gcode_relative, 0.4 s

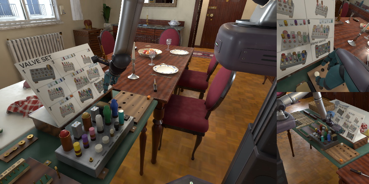R 623 -53 172, 26 18 -95, 58 -81 0, 20, tips 15 22 124, 15 72 125, 6 43 74, -10 40 66, -22 39 59. Base. Camera 183 541 558, 34 -81 -49, -92 -40 2

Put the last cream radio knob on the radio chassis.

G91 G1 X8.1 Y-13.8 Z-81.0 A0.4 B-0.4 C-2.0 S20.6
